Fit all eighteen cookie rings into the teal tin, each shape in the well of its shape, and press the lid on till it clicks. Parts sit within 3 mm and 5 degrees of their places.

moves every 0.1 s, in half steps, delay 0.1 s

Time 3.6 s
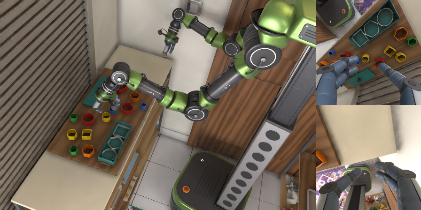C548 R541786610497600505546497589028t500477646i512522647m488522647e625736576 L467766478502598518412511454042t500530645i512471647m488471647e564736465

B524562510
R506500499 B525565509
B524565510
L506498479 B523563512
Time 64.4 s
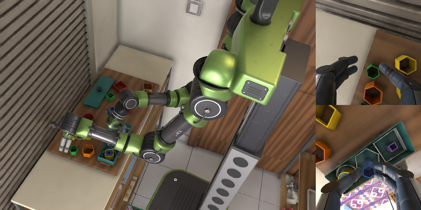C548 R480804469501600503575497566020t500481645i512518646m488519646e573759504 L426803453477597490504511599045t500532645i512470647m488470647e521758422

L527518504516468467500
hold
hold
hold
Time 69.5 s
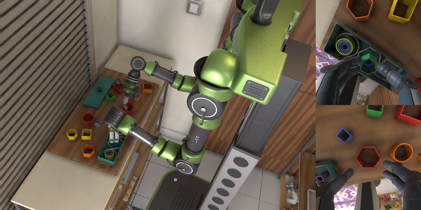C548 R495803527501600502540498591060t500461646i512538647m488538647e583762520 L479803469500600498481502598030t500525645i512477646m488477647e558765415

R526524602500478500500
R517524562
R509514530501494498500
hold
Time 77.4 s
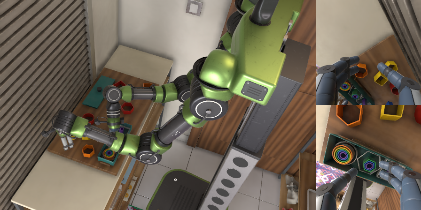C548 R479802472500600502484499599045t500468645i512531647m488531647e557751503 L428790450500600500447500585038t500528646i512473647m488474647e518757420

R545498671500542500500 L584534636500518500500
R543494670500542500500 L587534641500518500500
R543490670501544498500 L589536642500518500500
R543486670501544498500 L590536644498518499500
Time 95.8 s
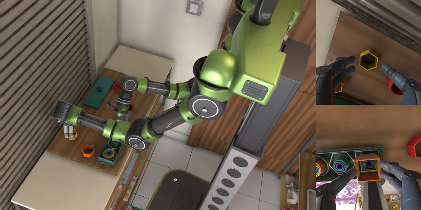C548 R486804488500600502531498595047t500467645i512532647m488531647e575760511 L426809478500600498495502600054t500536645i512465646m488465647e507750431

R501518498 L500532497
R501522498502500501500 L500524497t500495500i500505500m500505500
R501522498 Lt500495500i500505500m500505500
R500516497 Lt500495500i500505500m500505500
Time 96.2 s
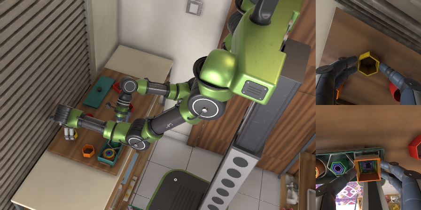C548 R486806488500600502531498595047t500467645i512532647m488531647e575760511 L426813478500600499494501600044t500531645i512470647m488470647e507750431

R501510496500502500500 Lt500495500i500505500m500505500
R501508496 Lt500498500i500501500m500501500
R501512496 Lt500495499i500503499m500504499
R500512497t500505499i500497499m500496499 Lt500492497i500506498m500506498
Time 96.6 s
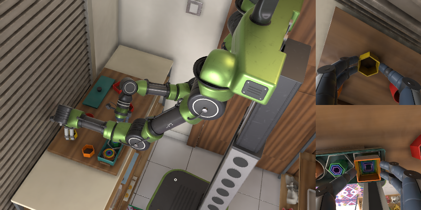C548 R486808488500600502532498595047t500467645i512532647m488531647e576760511 L426814478500600499494501600040t500529646i512472647m488472647e507750431

R500510497t500500501i500499500m500499500 Lt500491497i500507498m500507498
Rt500498500i500502500m500502500 Lt500491497m500508498
Rt500497500i500503500m500503500 Lt500491498
hold
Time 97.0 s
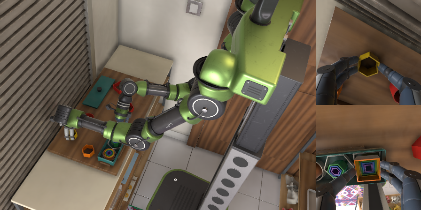C548 R486809488500600502532498595050t500465646i512533647m488533647e576760511 L426814478500600499494501600039t500528645i512472646m488472647e507750431

hold
Rm500502500
Rm500501500
hold
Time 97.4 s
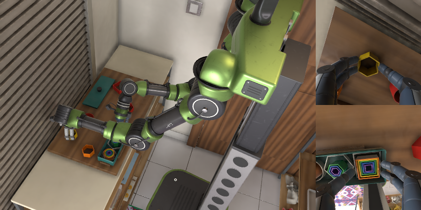C548 R486809488500600502532498595054t500464645i512535647m488535647e576760511 L426814478500600499494501600039t500528645i512472646m488472647e508750431

hold
R500494497 L501490498
R500484500t500496500i500504500m500504500 L501476498
R498470522500504500500t500492500i500509500m500508500 L501458498
R495462547500508500500m500508500 L505446497
R490468587500516500500t500495500 L526438493
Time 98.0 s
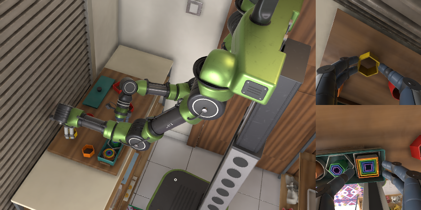C548 R486807488500600502532498595061t500460645i512538647m488538647e576760511 L426811478500600499494501600039t500528645i512472646m488472647e508750431

R488482618500522500500 L554440490498496499500
R485494644500528500500 L595456484498494499500
R484500658500530500500 L631474479498490499500
R483500666500530500500 L661490475498488499500
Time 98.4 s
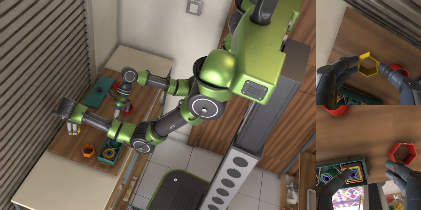C548 R484803505500600501542499591071t500455645i512543647m488543647e576760515 L432801477500600498492502600039t500528645i512472646m488472647e514754430

R482500667503530500500 L676498472498488499500
R482500667503530500500 L677502470498488499500
R482500667503530500500 L670504472500488497500
R483500663500530500500 L645518475500488497500
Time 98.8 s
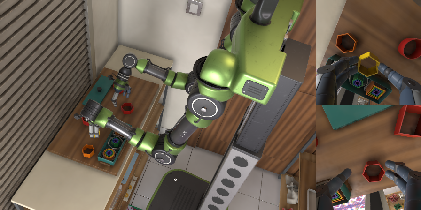C548 R481803532501600501556499583071t500455645i512543647m488543647e573759522 L458800473499600498486502599039t500528645i512472646m488472647e538763423

R483502656500528500500 L616530480
R485512631502524501500 L572528486500494500500
R489524601503518500500
R493522561503512500500 L512508494
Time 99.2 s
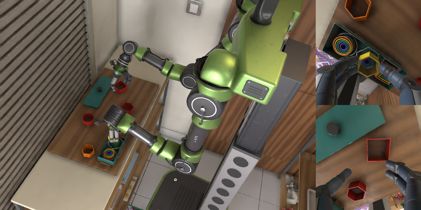C548 R479803557501600500568499573071t500455645i512543647m488543647e568756531 L479803470500600497481503598039t500528645i512472646m488472647e557765415

R496514530
hold
hold
hold
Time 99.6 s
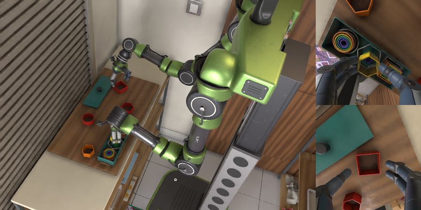C548 R478806565501600501572498569071t500455645i512543647m488543647e566754535 L480803470500600497480502598039t500528645i512472646m488472647e559765415

hold
hold
R501510496 L500508497
R504520495 L500514497500500497500
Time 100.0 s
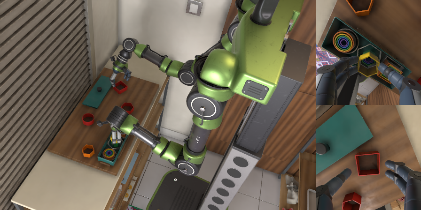C548 R478806565501600501572498569071t500455645i512543647m488543647e566754535 L480803470500600497480502598039t500528645i512472646m488472647e559765415

R504532495 L500524497
R502536497t500504500i500496500m500496500 L500532497
R500536497t500505500i500495500m500495500 L500540497
R500530497t500505500i500495500 L500542497
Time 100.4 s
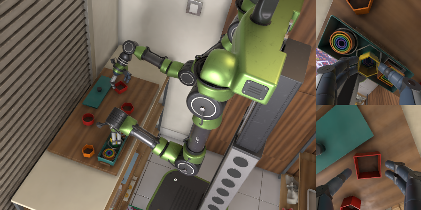C548 R478810565501600501572498569067t500457645i512542647m488542647e566755534 L480807470501600497480503598039t500528645i512472646m488472647e559765415

Rt500505500i500495500m500495500 L500538497
Rt500505500i500495500m500495500 L500530497t500494499i500506499m500506499
Rt500505500i500495500m500495500 Lt500498500i500502500m500502500
R502502497t500501500i500499500m500499500 L501510496t500501500i500499500m500499500
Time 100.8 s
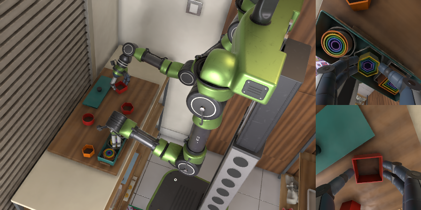C548 R478813565501600501572498569057t500462646i512537647m488537647e566755534 L480812470501600497480503598039t500528645i512472646m488472647e559765414

Rt500504499i500497499m500497499 Lt500502500i500498500m500498500
Rt500508499i500495499m500494499 Lt500503500i500497500m500497500
Rt500510498i500493499m500493499
Li500498500m500498500
Ri500492499m500492499 Lt500501500
L500502497t500501500i500499500m500499500
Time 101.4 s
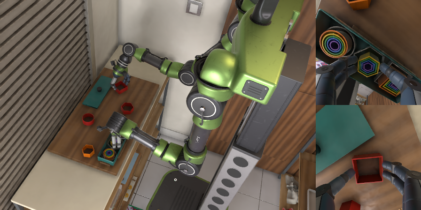C548 R478813565501600501572498569055t500464645i512536646m488536647e566755534 L480813470501600497480503598047t500532645i512468647m488468647e560765414

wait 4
Lt500501500
hold
hold
R502488497 L500494497
R502474497 L501484496
R501456498 L501468496
R501444493 L498458493t500504500i500495500m500495500
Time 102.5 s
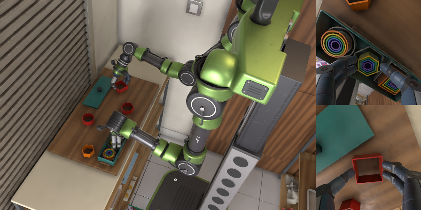C548 R479811565501600501572498569055t500464645i512536646m488536647e567755534 L480812470501600497480503598048t500533645i512468647m488468647e559765414

R503438474500496500500 L482452488502504501500t500507500i500492500m500492500
R507440447500490500500 L459454478500510500500
R512456408500484500500 L424468460502520501500i500496500m500496500
R514472376500478500500 L397484446500528500500
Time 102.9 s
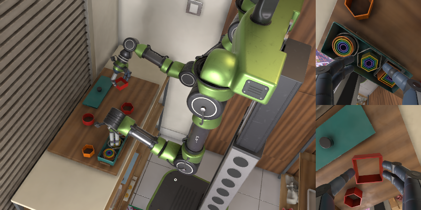C548 R479802561501600501570499571055t500464645i512536646m488536647e567755533 L477804468500600498483503599061t500539645i512462647m488462647e557765415

R516488349500474500500 L376496437502534501500
R518496336501470498500 L372502436502534501500
R519500328501470498500 L388512444502530501500
R522500328500470500500 L415522455500524500500
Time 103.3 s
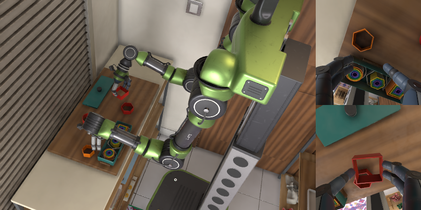C548 R481799538500600502559498581055t500464645i512536646m488536647e571758525 L458803459500600498500502600062t500540645i512461647m488461647e542764420

R522500328498470499500 L448522472
R522502328498470499500 L475514483500508500500
R521502333498470499500
R519504341500472500500
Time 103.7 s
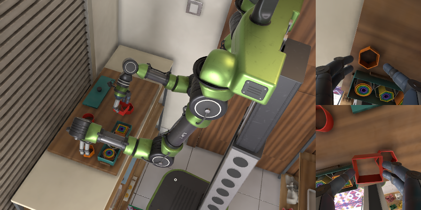C548 R484799511500600503545497589055t500464645i512536646m488536647e575760518 L449806455500600498509502600062t500540645i512461647m488461647e531762420

R516516364499476502500
R514528393500482500500
R510528433498488499500
R505518465
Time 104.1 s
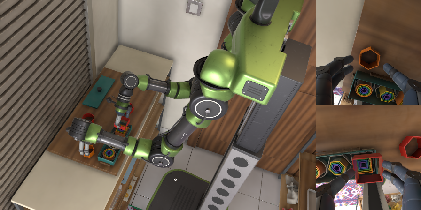C548 R486802490500600503533497594055t500464645i512536646m488536647e575760512 L449806455500600499509501600062t500540645i512461647m488461647e531761420

hold
hold
R500502497499500502500 L501502498
hold
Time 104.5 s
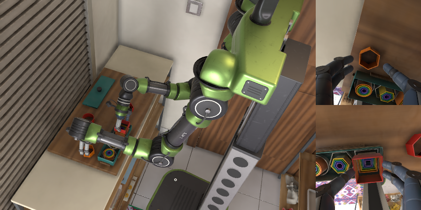C548 R487803488500600502531498595055t500464645i512536646m488536647e575760511 L449806455500600498509502600062t500540645i512461647m488461647e531761420

hold
hold
R500506497 L498512499
R499512494501500498500 L498522499
R499522494 L498534499
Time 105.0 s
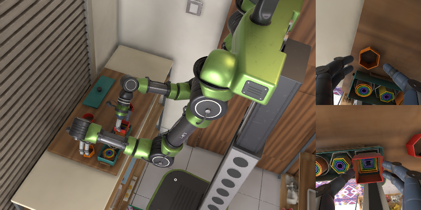C548 R487803488500600502532498595055t500464645i512536646m488536647e576760511 L449806455500600499509502600062t500540645i512461647m488461647e531762420

R501530496 L498538499t500496500i500504500m500504500
R500530497 L501536498t500495500i500505500m500505500
R501528498500502500500 L501530498t500495500i500505500m500505500
R496518499500504500500 L501520498t500495500i500505500m500505500
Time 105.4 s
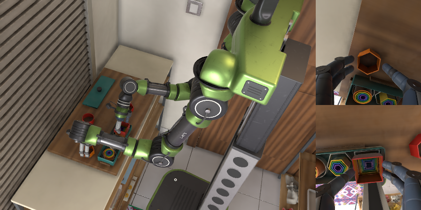C548 R487807487501600502531498595055t500464645i512536646m488536647e576760511 L449811455500600498509502600057t500537645i512464647m488463647e531762420

R494510501500506500500 L500512497t500495500i500505500m500505500
R493504499502506501500 Lt500495500i500505500m500505500
R496502499 Lt500499500i500501500m500501500
R500502497502500501500 Lt500496499i500503499m500504499
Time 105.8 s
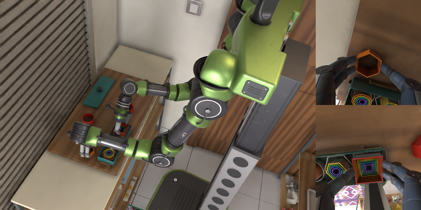C548 R486809488501600502534498594055t500464645i512536646m488536647e575760511 L449813456500600498509502600049t500533645i512468647m488467647e531762420

R504502495500494500500 Lt500492499i500506499m500506499
Lt500491499m500507499
Lt500491498i500507499m500507499
Lt500491498
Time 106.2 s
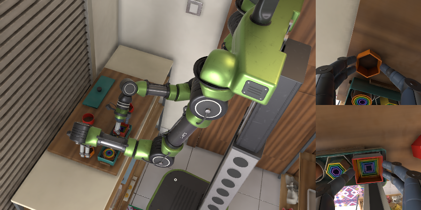C548 R486809488500600503533498595055t500464645i512536646m488536647e576760511 L449813455500600499509502600047t500532645i512468647m488468647e531762420

Lm500508499
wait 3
R501502498t500506499i500494499m500494499
Rt500502500i500498500m500498500
Rt500499500i500501500m500501500
Rt500498500i500502500m500502500
Rt500497500i500504500m500504500
hold
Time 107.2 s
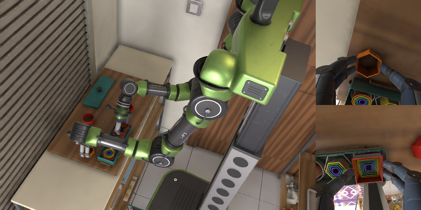C548 R486809488500600502532498595059t500461645i512538646m488538647e576760511 L449813455500600498509502600047t500532645i512468647m488468647e531762420

Rt500498500i500502500m500502500
hold
Rt500499500
hold
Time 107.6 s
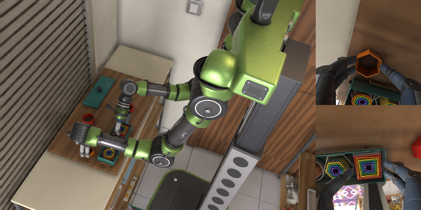C548 R486809488500600502532498595064t500459645i512540646m488540647e576760511 L449813455500600498509502600047t500532645i512468647m488468647e531762420

hold
R501494496 L500490497
R500484500500502500500t500496500i500503500m500503500 L500478497
R502470520500512500500 L500460497
R505464548500528500500i500503500m500503500 L504446498
R512470591500550500500 L521442506500496500500
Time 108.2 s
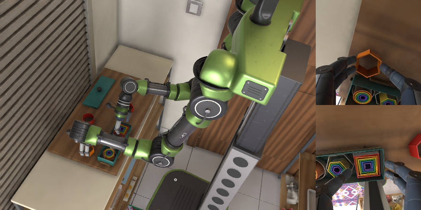C548 R486806489500600502535498594069t500456645i512542646m488542647e576760511 L449809455500600499509502600047t500532645i512468647m488468647e531762420

R517482626500570500500 L542444515500490500500
R520494651500584500500 L576458533500480500500
R521500657500588500500 L605472545500472500500
R518512635500578500500 L626488554500466500500
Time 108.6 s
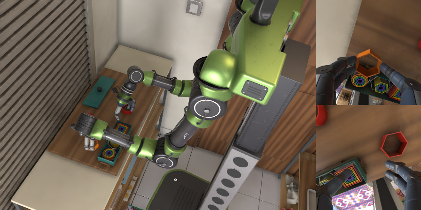C548 R489803509501600501566498575071t500455645i512543646m488543647e582762515 L456801459499600498503502600047t500532645i512468647m488468647e535763420

R515524604503560500500 L630500555500466500500
R507524562503536500500 L613516547501470498500
R503518531503518500500 L587526536503476500500
L552526521
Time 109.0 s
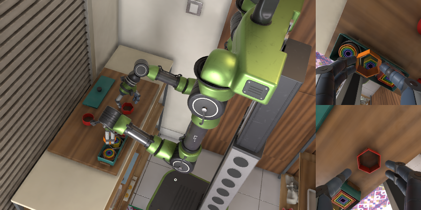C548 R491805525502600501587498550071t500455645i512543646m488543647e588764517 L475801468500600498485502599047t500532645i512468647m488468647e553765417

hold
R500502497 L509508502
hold
hold
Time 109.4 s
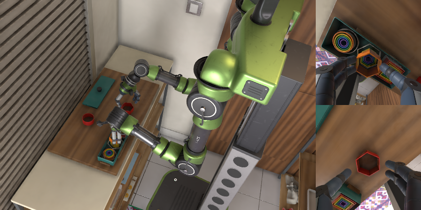C548 R491806526502600501587498549071t500455645i512543646m488543647e588764518 L480803470500600499480501598047t500532645i512468647m488468647e559765415

hold
R501510496 L501506496498500499500
R501520498 L500512497500498497500
R501532498 L500522497
R501536498t500505500i500496500m500496500 L500530497
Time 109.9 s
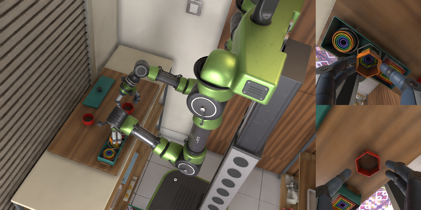C548 R491807526502600501587498549071t500455645i512543646m488543647e588764518 L480804470500600498480502598047t500532645i512468647m488468647e559765415

R500534497i500495500m500495500 L501536496
R500528497t500506500i500495500m500495500 L501538496
Rt500505500i500495500m500495500 L501534496
R501510496t500505500i500495500m500495500 L500526497t500494499i500506499m500506499
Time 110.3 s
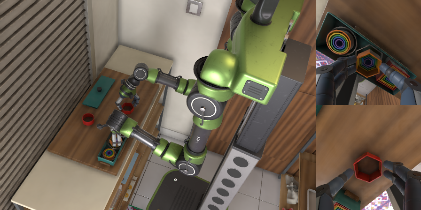C548 R491812526502600501587498549061t500461645i512539646m488539647e589764517 L480809470501600499479502598047t500532645i512468647m488468647e560765414

Rt500505500i500495500m500495500 L500518497t500498500i500502500m500502500
Rt500502500i500499500m500499500 Lt500501500i500499500m500499500
Rt500505500i500497500m500497500 Lt500502500i500498500m500498500
Rt500508499i500494499m500494499 Lt500502500i500497500m500497500
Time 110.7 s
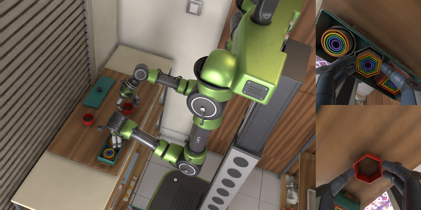C548 R491813526502600501587498549057t500463645i512537646m488537647e589764517 L480812470501600499479502598050t500534645i512467647m488467647e560765414

Rt500509499i500493499m500493499
Rt500509499i500492499m500492499 Lt500501500i500499500
Lt500501500
Lt500501500
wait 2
R501492498 L501494496
R501478498 L501486496
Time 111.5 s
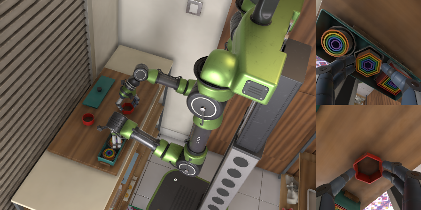C548 R491813526502600501587498549055t500464645i512536646m488536647e589764517 L480812470501600499479502598054t500536645i512465647m488465647e560765414

R501458498 L500474497
R499444494 L495466496500498500500t500504500i500496500m500496500
R496440476500498500500 L477460494500492500500t500508500i500492500m500493500
R490444451500496500500 L453458488500482500500i500493500
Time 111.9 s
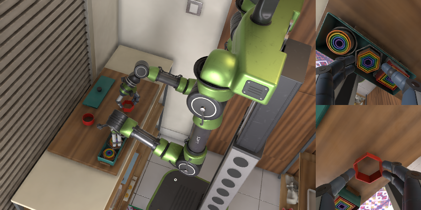C548 R491807526501600501587498549055t500464645i512536646m488536647e589764517 L480808470501600499479502598058t500538645i512463647m488463647e560765414

R485456416500492500500 L416468484500468500500
R479472389500488500500 L387482479500456500500
R476486366500486500500 L363488476502446501500
R474494354500484500500 L350486473500440503500
